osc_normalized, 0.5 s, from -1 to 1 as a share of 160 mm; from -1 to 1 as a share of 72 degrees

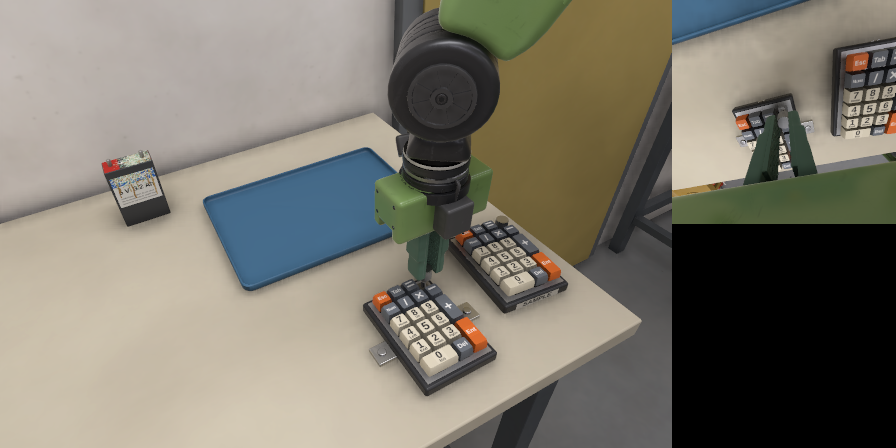R 684 38 42, 0 0 -100, -73 -69 0, 13. Base. Camera 655 434 452, 24 -72 -65, -96 -28 -5

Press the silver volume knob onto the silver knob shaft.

[0.002, 0.005, -0.034, 0.000, 0.000, 0.000, 1.00, 0.000, 0.000, 0.000]
